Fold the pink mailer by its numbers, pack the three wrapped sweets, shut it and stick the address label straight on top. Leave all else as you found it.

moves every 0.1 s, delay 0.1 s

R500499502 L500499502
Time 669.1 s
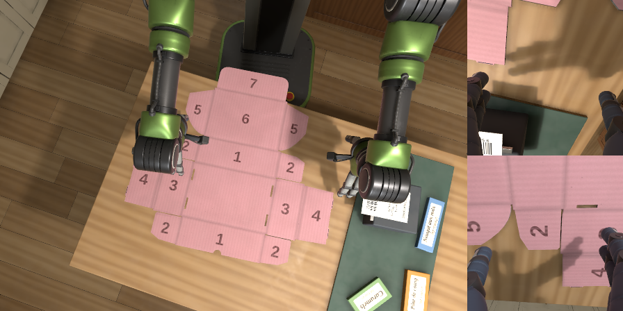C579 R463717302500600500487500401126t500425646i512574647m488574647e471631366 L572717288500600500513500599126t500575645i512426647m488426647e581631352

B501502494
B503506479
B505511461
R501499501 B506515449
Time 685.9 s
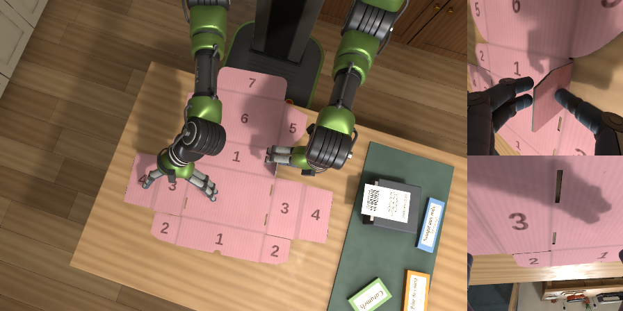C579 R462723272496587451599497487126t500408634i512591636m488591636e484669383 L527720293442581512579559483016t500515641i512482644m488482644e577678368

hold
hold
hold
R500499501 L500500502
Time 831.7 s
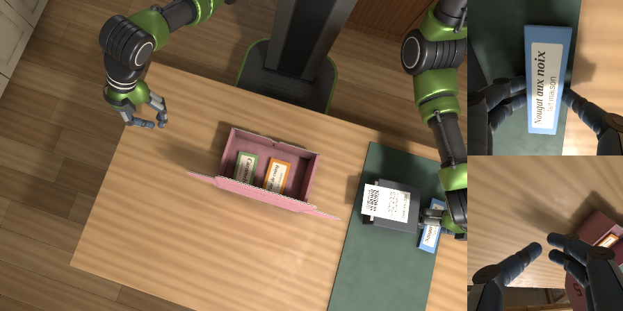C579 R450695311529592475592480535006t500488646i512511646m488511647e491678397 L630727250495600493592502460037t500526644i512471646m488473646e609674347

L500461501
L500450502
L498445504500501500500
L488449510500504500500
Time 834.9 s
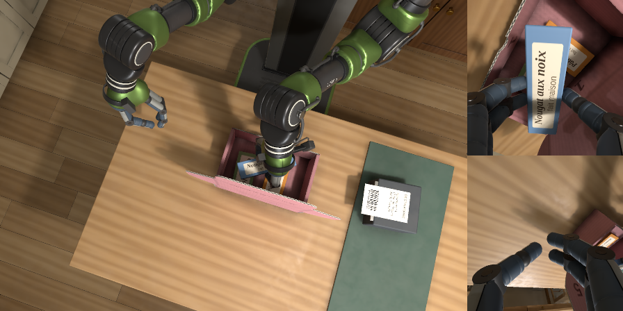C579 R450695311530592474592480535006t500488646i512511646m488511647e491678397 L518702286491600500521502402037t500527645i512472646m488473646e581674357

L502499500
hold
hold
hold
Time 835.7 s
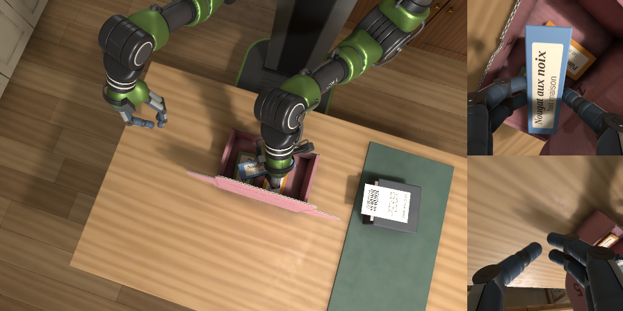C579 R450695311530592474592480535006t500488646i512511646m488511647e491678397 L518708286491600500521502402037t500527645i512472646m488473646e583674358

L502539501
L501526501
L501513501
hold
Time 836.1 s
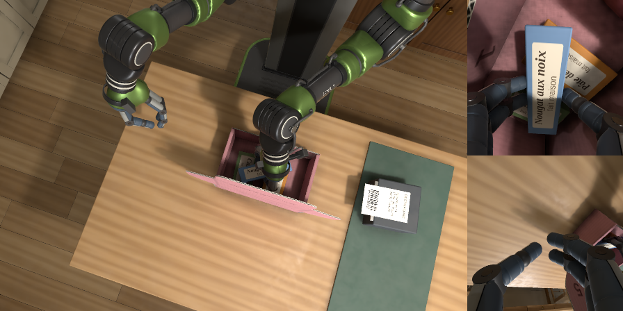C579 R450695311530592474592480535006t500488646i512511646m488511647e491678397 L519723286491600500521502402037t500527645i512472646m488473646e585675360

hold
hold
Lt500496499i500502500m500504499
L501500501t500499500i500500501m500501500
Lt500502500i500498500m500499500
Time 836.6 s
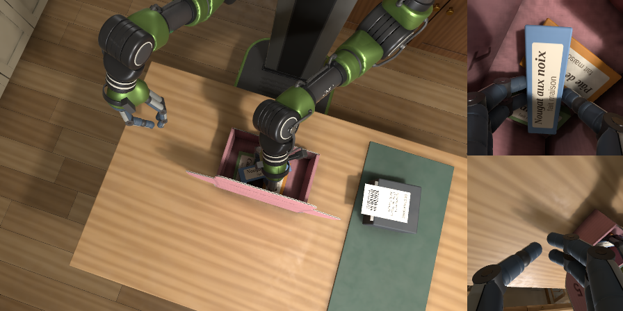C579 R450695311530592474592480535006t500488646i512511646m488511647e491678397 L519724286491600500521502402037t500527645i512472646m488473646e585675360

Lt500503500i500497500m500498500
Lt500504500i500496499m500497500
Lt500510500i500492500m500492500
Lt500512500i500495500
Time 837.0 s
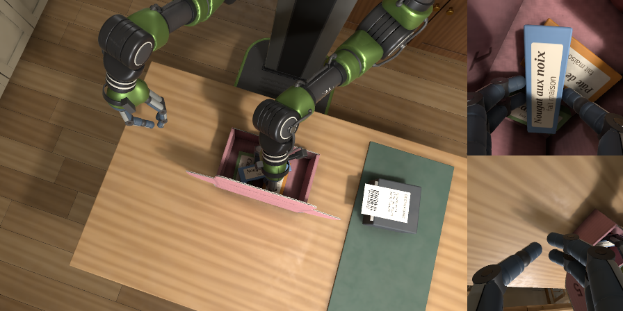C579 R450695311530592474592480535006t500488646i512511646m488511647e491678397 L519724286491600500521502402043t500529645i512468646m488470647e585675360

Lt500512500
Lt500509500i500499500
hold
L501495501t500503501
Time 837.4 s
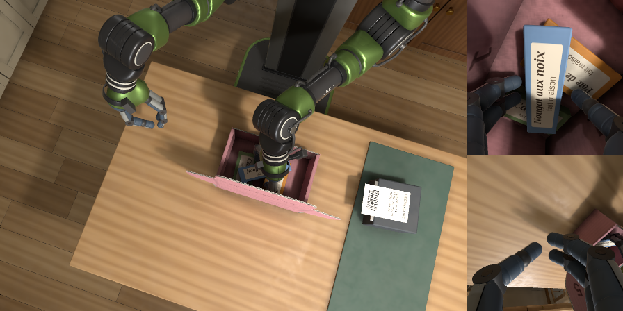C579 R450695311530592474592480535006t500488646i512511646m488511647e491678397 L519724286491600500521502402061t500542645i512464646m488464646e585675360

L501485501t500501501
L500471500t500497501
L500460500t500495500
L506455500
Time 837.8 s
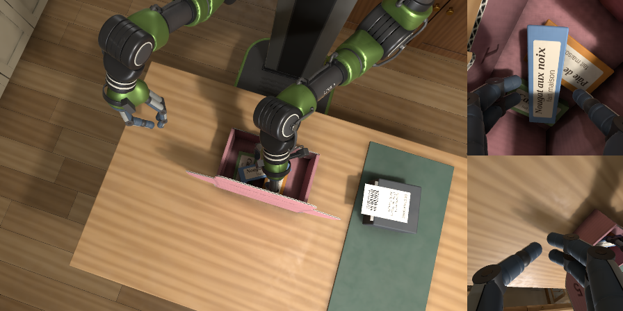C579 R450695311530592474592480535006t500488646i512511646m488511647e491678397 L519716286491600500521502402060t500541646i512464646m488464646e584675360

L516457500
L519467500
L514482500
hold
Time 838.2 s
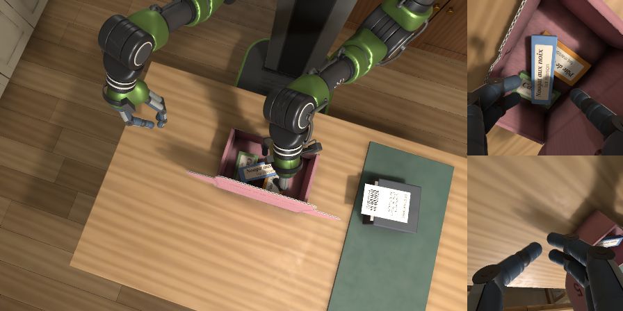C579 R450695311530592474591480535006t500488646i512511646m488511647e491678397 L523703286491600500521502402058t500538645i512464646m488464646e585675359

hold
hold
hold
L501499501
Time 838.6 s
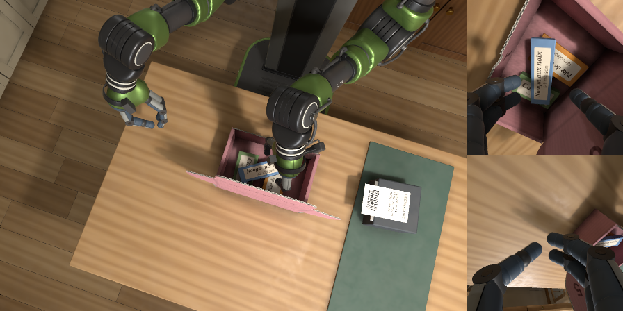C579 R450695311530592474592480535006t500488646i512511646m488511647e491678397 L524703286491600500521502402058t500538645i512464646m488464646e585675359

R503493497500499501500t500492500i500508500m500508500 L504497501500496500500t500495500i500505500m500505500
R507483490500497502500t500484500i500517500m500517500 L509493501502489501500
R511475483500495503500t500482500i500519500m500519500 L514490501503483502500t500495500m500505500
R513471479500494504500i500514500 L516488500504480502500i500502500m500502500
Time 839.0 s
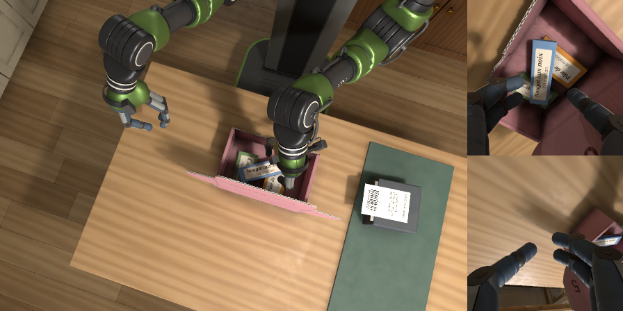C579 R452690308528593475591482538031t500475646i512523647m488523647e490677394 L526701286490599501531504405049t500534646i512468646m488468647e585675358

R513471478500494504500 L517488500503479503500t500491498i500506499m500507499
R513471478499494504500 L518487499503479503500t500497500i500502500m500502500
R514472478499494503500 L520486498503478503500t500492498i500506499m500506499
R516473477499493504500 L521483497503479503500t500503501i500498501m500498501
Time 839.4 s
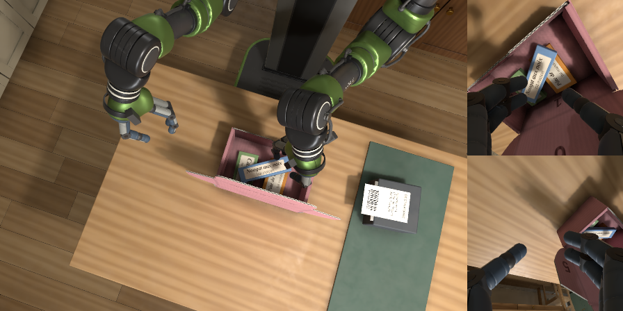C579 R456680300526594477588487545045t500469646i512530647m488531647e488674385 L532697285486599501555509417040t500529645i512471646m488471646e585674357

R517475476499493504500 L525478494501482504500
R517477474499493504500 L531472490500487505500i500497501
R519479474499493504500 L535467481498495504500
R521482473499493504500 L533465471495506503500
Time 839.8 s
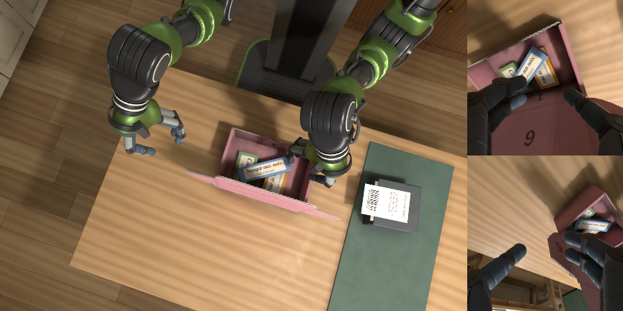C579 R462672291523595478585492553045t500469646i512531647m488531647e488671376 L542688281480598499568513428044t500531646i512470647m488470647e587674354

R524487475499494504500 L528465463493514503500
R527491476499495503500 L523467460493519503500
R527499481499496502500 L519470460493520502500
R523510488 L516472459493521502500
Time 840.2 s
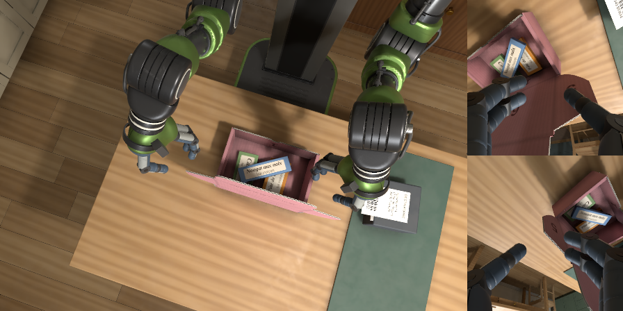C579 R470668282520596479581495558045t500469646i512531647m488531647e489668370 L550677269476597496554510417045t500531646i512470647m488470647e588673348

R517519494 L512479463493519503500
R512524497 L507489470494516503500
R508525499 L500505481496512502500
R506522500 L493521493
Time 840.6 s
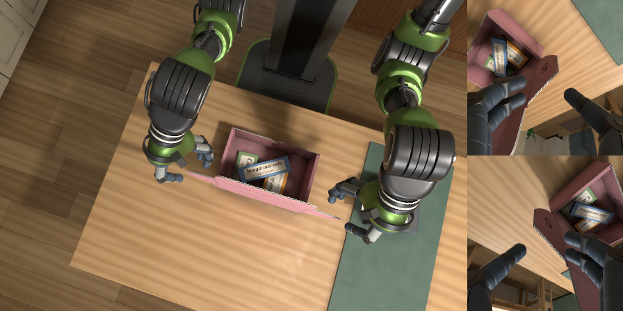C579 R476676279520596479581496559045t500469646i512531647m488531647e493670372 L554672255472596495532504405045t500531646i512470647m488470647e590669339

R504520500 L490532501
R504518501 L491534504
R503514501 L495527504
R502508501
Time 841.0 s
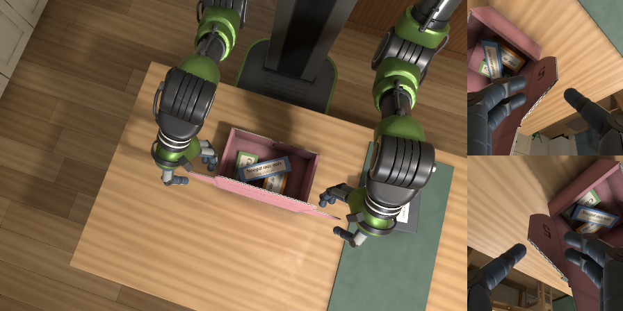C579 R477683279521596479581496559045t500469646i512531647m488531647e494671375 L551682255472596495530504405045t500532646i512470647m488470647e591671343

L500505501
R500500501 L500500501
hold
hold
hold
